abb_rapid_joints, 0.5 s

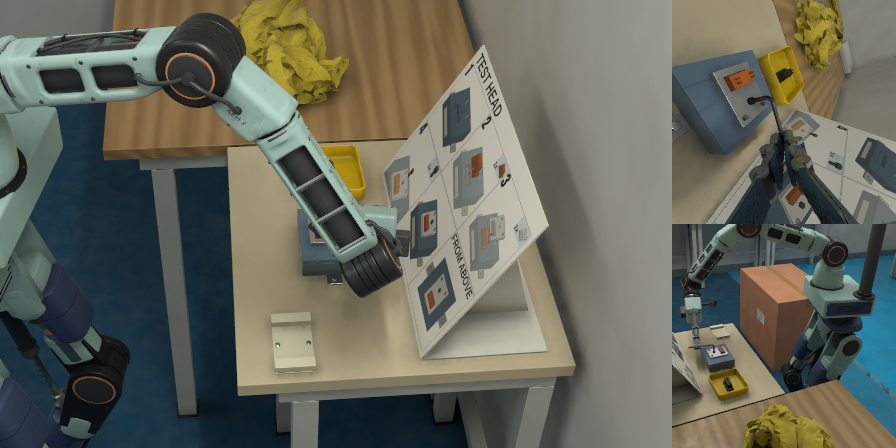R joints 3 68 -8 77 -109 -76 125, 593 164 884, -3 87 -50, -2 50 87, 4. Torso joints 411. Base. Camera 663 -1117 2082, -8 72 -69, 99 13 3
MoveAbsJ [2.8,68.4,-8.0,76.5,-109.1,-76.1,125.3], vmax, fine, tool0;
g_MoveTo 3.7;
Set_torso [410.5];
Set_base [0.0,0.0,0.0];

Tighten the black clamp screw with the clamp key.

MoveAbsJ [5.9,60.6,-5.6,97.1,-93.6,-63.9,115.4], vmax, fine, tool0;
g_MoveTo 0.0;
Set_base [-0.2,-0.2,0.0];
